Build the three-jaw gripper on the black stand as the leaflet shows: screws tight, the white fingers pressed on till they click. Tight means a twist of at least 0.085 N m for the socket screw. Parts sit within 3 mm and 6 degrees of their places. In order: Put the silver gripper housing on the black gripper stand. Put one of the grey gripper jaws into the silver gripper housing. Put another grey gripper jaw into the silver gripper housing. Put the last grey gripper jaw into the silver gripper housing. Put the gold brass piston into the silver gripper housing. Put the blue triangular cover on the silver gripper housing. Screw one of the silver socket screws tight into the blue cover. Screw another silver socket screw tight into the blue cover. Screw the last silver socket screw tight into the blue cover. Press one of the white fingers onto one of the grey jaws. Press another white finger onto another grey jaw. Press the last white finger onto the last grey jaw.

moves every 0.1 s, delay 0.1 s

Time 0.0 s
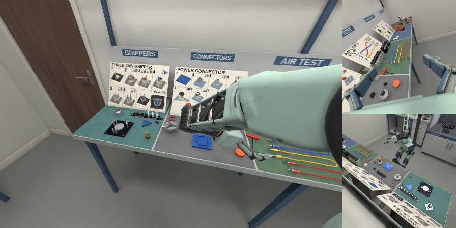C536 R574593332591540513506517402138e531511257

hold
B501502503
B505507511
B510515522
B514522533
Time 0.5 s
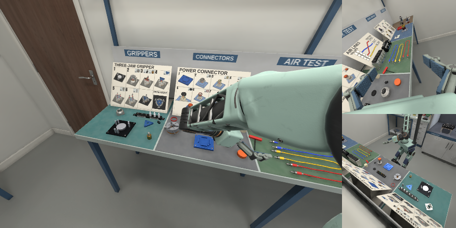C536 R574593332591540513506517402138e531511257

B518528542
B520532546
B521534550
B521534551
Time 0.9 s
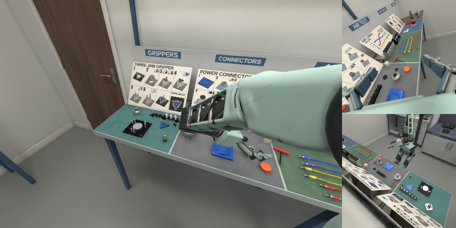C536 R574593332591540513506517402138e532511255

B520533548
B517529542
B514523534
B511517526
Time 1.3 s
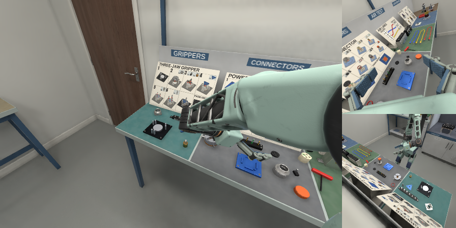C536 R574593332591540512506516402138e532511256

B506510515
hold
hold
hold
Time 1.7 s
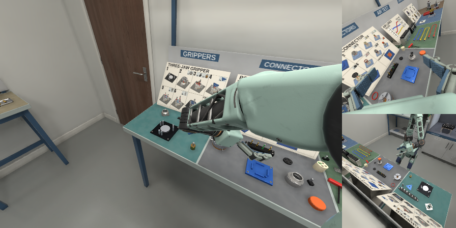C536 R574593332591540512506517402138e531511257

hold
hold
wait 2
R500503501499499501500
R501508503497498502500
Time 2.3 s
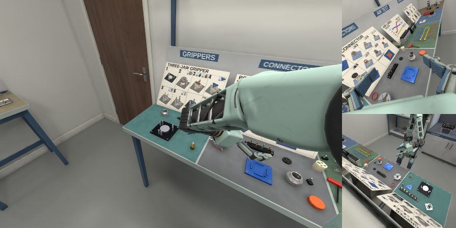C536 R574593332591540513506517402138e531511257

R503514506494496503500
R503521509492493505500
R503526511490490507500e497501502
R503530512488488508500e495501502
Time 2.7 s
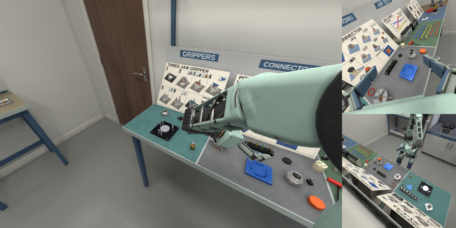C536 R575599334588545515512509401138e531512259

R501534513487486509500e497501504
R501538514487484510500e498502505
R500539515487482511500e498502504
R498538516488479511500e497502504
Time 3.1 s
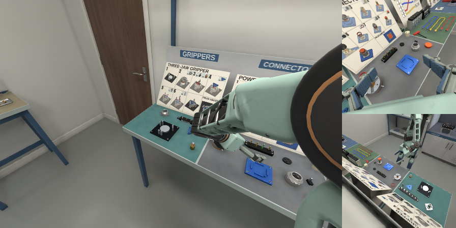C536 R576613340578559521531493405138e529513261

R495535516489477511500e497501504
R494532516490475510500e496501504
R493527516493475509500e496502504
R491522517496474508500e496502504
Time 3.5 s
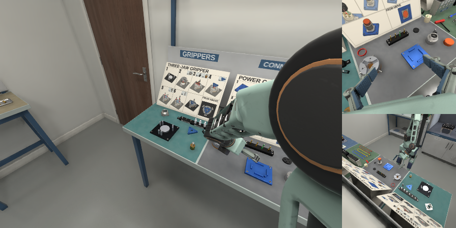C536 R574629347559575532562484423138e527514264

R491515517498474507500e495502504
R490510516501474505500e494503504
R489505516504477505500e493503504
R488501515506480505500e492504505
